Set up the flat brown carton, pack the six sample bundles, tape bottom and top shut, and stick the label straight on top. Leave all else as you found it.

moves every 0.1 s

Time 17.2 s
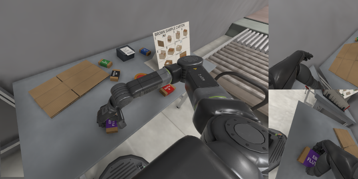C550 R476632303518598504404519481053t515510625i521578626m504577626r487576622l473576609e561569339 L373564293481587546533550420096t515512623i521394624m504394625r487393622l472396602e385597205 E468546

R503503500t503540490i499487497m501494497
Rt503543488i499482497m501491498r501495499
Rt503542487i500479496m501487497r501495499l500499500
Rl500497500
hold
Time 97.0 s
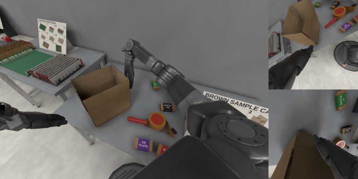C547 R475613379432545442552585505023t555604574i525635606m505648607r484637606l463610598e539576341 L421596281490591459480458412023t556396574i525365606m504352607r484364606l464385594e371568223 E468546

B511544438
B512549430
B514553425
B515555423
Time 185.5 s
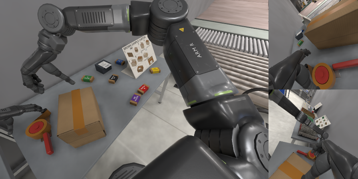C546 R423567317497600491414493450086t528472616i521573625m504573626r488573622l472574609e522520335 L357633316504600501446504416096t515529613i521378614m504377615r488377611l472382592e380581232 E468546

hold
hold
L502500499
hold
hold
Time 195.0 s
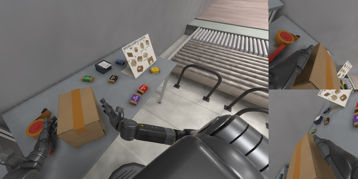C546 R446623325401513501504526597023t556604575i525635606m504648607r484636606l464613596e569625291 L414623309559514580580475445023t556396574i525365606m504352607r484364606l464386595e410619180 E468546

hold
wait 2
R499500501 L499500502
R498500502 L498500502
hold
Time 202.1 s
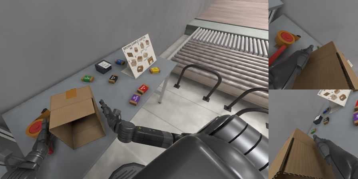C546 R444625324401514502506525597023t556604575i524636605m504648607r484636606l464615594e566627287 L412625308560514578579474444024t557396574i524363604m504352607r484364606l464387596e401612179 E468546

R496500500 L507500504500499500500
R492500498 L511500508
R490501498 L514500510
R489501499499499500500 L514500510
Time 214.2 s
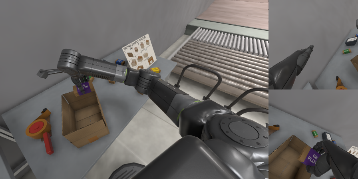C546 R427603350504600493455508589050t516515624i521580625m504580626r488580621l473577609e512576335 L369566301481587546533550420024t557396574i523363604m504352607r484364606l464387596e372570189 E468546

R492502496501502501500
hold
hold
hold
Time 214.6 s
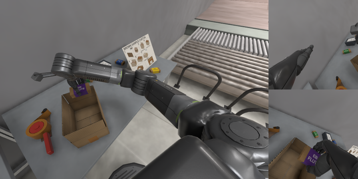C546 R424604349503600494456507590050t516515624i521580625m504580626r488580621l473577609e510576334 L369566301481587546533550420024t557396574i523363604m504352607r484364606l464387596e372570189 E468546

Rt499540488m500488497
R502507500
R504521501
R505535502
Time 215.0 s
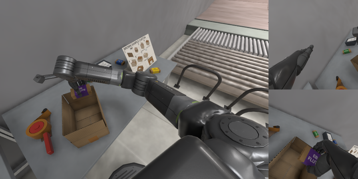C546 R425608349503600494456507590050t515515624i521580625m504580625r488580621l473577609e511578334 L369566301481587546533550420024t557396574i523363604m504352607r484364606l464387596e373570189 E468546

R503544501
R502549500
R501550499e505521492
R501550499e504519492
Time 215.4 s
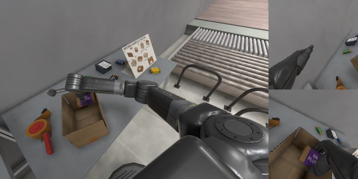C546 R425626349503600493456507590050t515515624i521580625m504580625r488580621l473577609e514588330 L369566301481587546533550420024t557396574i523363604m504352607r484364606l464387596e372570189 E468546

R502550500e503519490
R502547499e501518489
R501543500
R501535500m501488497l499497501
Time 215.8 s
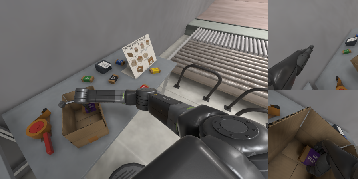C546 R425649349504600494456507590050t515515624i521580625m504580625r488580621l473577609e514595326 L369566301481587546533550420024t556396574i523363604m504352607r484364606l464387596e372570189 E468546

R501525499
R501514500
R502506499l500499500
hold
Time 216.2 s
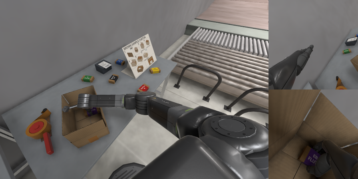C546 R425657349503600494456507590050t515515624i521580625m504580625r488580621l472577610e514598324 L369566301481587546533550420024t556396574i523363604m504352607r484364606l464387596e372570189 E468546

hold
hold
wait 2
R501498501
hold
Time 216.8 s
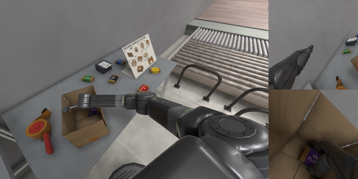C546 R425657349503600494456507590050t515515624i521580625m504581625r488580621l472578609e514598324 L369566301481587546533550420024t556396574i523363604m504352607r484364606l464387596e372570189 E468546

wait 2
Rt500521497i500488499m500494499r500497500l500499500
Rt500501500i500499500m500499500r500499500l500500501
Rt500499500i500501500m500501500r500501500l500501500
Rt500499500i500502500m500502500r500502500l500502500
Rt500499500i500503500m500503500r500503500l500503499
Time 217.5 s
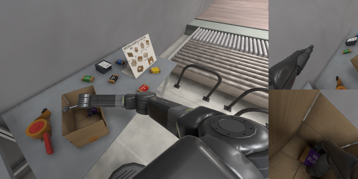C546 R425657350503600494456507590055t515512625i521582626m504582626r487581622l472579610e514598324 L369566301481587546533550420024t556396574i523363604m504352607r484364606l464387596e372570189 E468546

Rt500499500i500503500m500503500r500503500l500504500
Rt500495500i500504500m500505500r500504500l500506500
Rt500497500i500502500m500505500r500501500
Rt500499500i500499500
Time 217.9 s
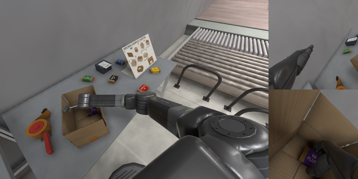C546 R425657349503600494456507590061t515509625i521585626m504585626r487585622l472585609e514598324 L369566301481587546533550420024t556396574i523363604m504352607r484364606l464387596e372570189 E468546

Rm500503499
Rt500502500
hold
hold
Rm500499500
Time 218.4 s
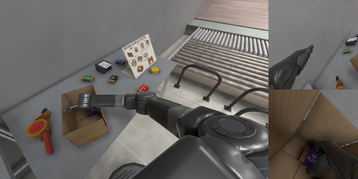C546 R425657349503600494456507590061t515510625i521584626m504589625r487584622l472586609e514598324 L369566301481587546533550420024t556396574i523363604m504352607r484364606l464387596e372570189 E468546

R501488499t500493500i500507500m500508500r500507500l500505499
R502468498t500487500i500513500m501515500r500513500l500509497
R505452493t500487500i500513500m500512500r500513500l500510497e505485513
R509447485m500508500l500506498e507484514
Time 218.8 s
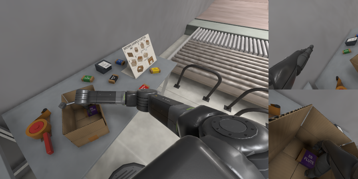C546 R426645348503600494456507590084t515499625i521596626m504601625r487596622l472594607e515595327 L369566301481587546533550420024t556396574i523363604m504352607r484364606l464387596e372570189 E468546

R509445484m500499500e504483513
R506443491m500496500l500502499e498480511
R502442498e494476510
R502440501e492473510
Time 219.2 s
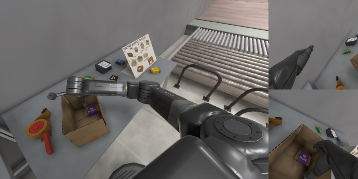C546 R428622344503600494456506590087t515496625i521598626m504599625r487598622l472598606e516586332 L369566301481587546533550420024t556396574i523363604m504352607r484364606l464387596e372570189 E468546

R511448506499498499500
R525463515499496499500
R538482525498494499500
R545497530498492499500
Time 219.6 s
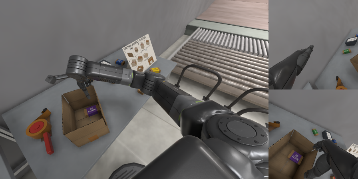C546 R437606350504600493452508587087t515496625i521598626m504598625r487598622l472599605e523580338 L369566301481587546533550420024t556396574i523363604m504352607r484364606l464387596e373570190 E468546

R547508531498492498500
R546513530498493498500e547502506 L501499500
R545517529498493499500e547502503
R544518528498494499500e545503500
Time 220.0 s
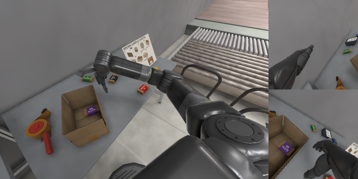C546 R456611363507599491442512581087t515496625i521598626m504598625r487598622l472599605e543581340 L369566301481587546533550420024t556396574i523363604m504352607r484364606l464387596e372570189 E468546

R544520528498494499500e541503497
R544521528499494499500e538502495
R544522528499495499500e536501494
R544522528499495499500
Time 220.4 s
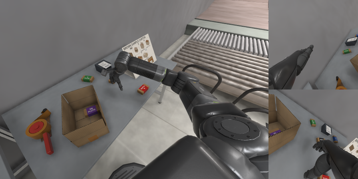C546 R474621375510599489436515575087t515496625i521598626m504598625r487598622l472599605e559582338 L369566301481587546533550420024t556396574i523363604m504352607r484364606l464387596e372570189 E468546

R542522528499495499500
R542522528499495499500
R543522527499495499500
R543522527499494499500
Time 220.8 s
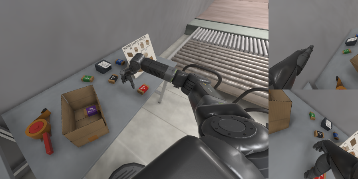C546 R492630387512599488430517570087t515496625i521598626m504598625r487598622l472599605e570582335 L369566301481587546533550420024t556396574i523363604m504352607r484364606l464387596e372570189 E468546

R542522528499494499500
R542521528499495500500
R543520528500497500500
R544519528500498499500
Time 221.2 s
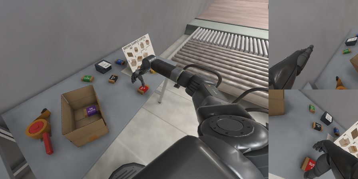C546 R507639398514598487426519564087t515496625i521598626m504598625r487598622l472599605e573582334 L369565301481587546533550420024t556396574i523363604m504352607r484364606l464387596e372570189 E468546

R535515521
R516506510
hold
R499498499
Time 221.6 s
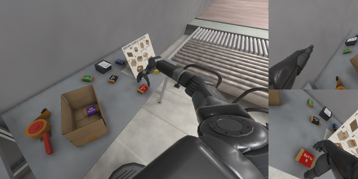C546 R518644405515598487425519563087t515496625i521598626m504598625r487598622l472599605e573583334 L369565301481587546533550420024t556396574i523363604m504352607r484364606l464387596e372570189 E468546

hold
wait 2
R500499499
hold
hold
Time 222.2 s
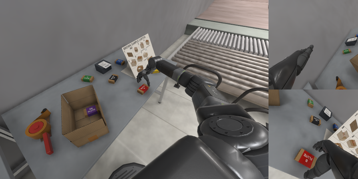C546 R518644405515598487425519564087t515496625i521598626m504598625r487598622l472599605e573583334 L369565301481587546533550420024t556396574i523363604m504352607r484364606l464387596e372570189 E468546

R499511498500499500500t500505500i500495500m500494500r500495500l500498501
R499523498500498500500t500510500i500490500m500488500r500489500l500494503
R499527499t500510500i500489500m500488501r500488500l500493503e492507499
R500524499t500510499i500490499m500488500r500488500l500491503
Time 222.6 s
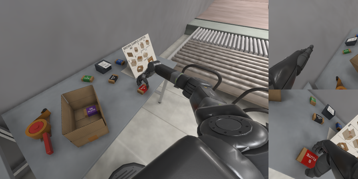C546 R518653405515598487424520562066t515505625i521588626m504586626r487587622l472593608e571585333 L369566301481587546533550420024t556396574i523363604m504352607r484364606l464387596e372570189 E468546

R501522499t500510500i500489500m500488500r500488500l500490502
R500521498t500510500i500488500m500488500r500488500l500487501
R500512499t500511500i500488500m500489500r500489500l500488500
Rt501508500i500499500m500500499r500499500l500494499
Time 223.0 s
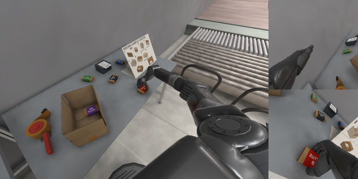C546 R518660405515598488424519562053t515509625i521577626m504576626r487576622l473577609e568588333 L369566301481587546533550420024t556396574i523363604m504352607r484364606l464387596e372570189 E468546

Rt502525497i499494499m500498499r500498499
Rt503540490i499487497m500494497r500497499
Rt503542488i499482496m500490497
Rt502542488i500479496m500487497r501495499l500499500
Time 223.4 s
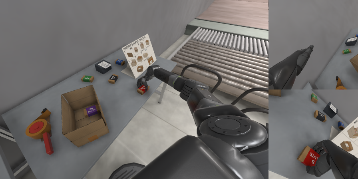C546 R518660405515598488424519562050t516513624i521579625m504579625r487578622l473577609e568588333 L369566301481587546533550420024t556396574i523363604m504352607r484364606l464387596e372570189 E468546

Ri500477495m501486497l500497500
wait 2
R501487499
R500472498t501541488l500497500
R494460495
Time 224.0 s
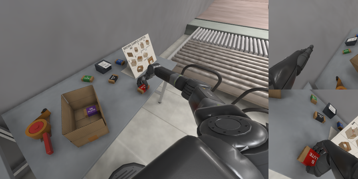C546 R518655405515598488424519562050t516513625i521579625m504578625r488577621l473575609e570586333 L369566301481587546533550420024t556396574i523363604m504352607r484364606l464387596e372570189 E468546

R486458487500502501500
R478459480500504501500
R472462474501505500500t500541488l501499500
R467464470501506500500
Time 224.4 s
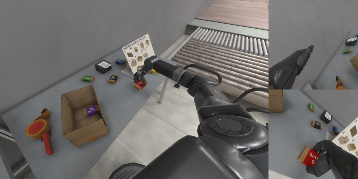C546 R509638397514598488427518566050t516513625i521579625m504578625r488577621l473574609e575581333 L369566301481587546533550420024t556396574i523363604m504352607r484364606l464387596e372570189 E468546

R466467469500506501500
R465469468500506501500
R464471468500505501500e490495506
R463472467500505501500
